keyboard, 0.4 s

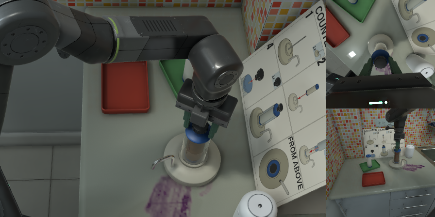R 140 953 545, -1 100 0, 91 1 -42, 46. Camera 1122, 5 85 52, 100 -6 0

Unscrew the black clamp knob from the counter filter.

> e48
